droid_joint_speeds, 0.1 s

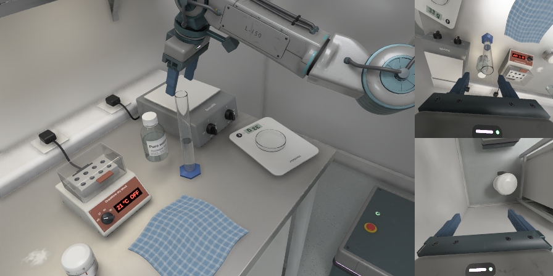R joints 48 0 68 0 -116 0, 725 -239 284, 0 0 -100, 0 100 0, 110. L joints 26 47 80 44 -91 2, 621 614 277, 31 5 -95, -17 98 -1, 66. Torso joints 916. Camera 135 1076 649, 52 -58 -63, -77 -63 -5

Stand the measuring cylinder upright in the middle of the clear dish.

[0.00, 0.00, 0.00, 0.00, 0.00, 0.00, 0.00, 0.07, -0.03, -0.10, -0.06, 0.00, -0.08, 0.40, 0.000]
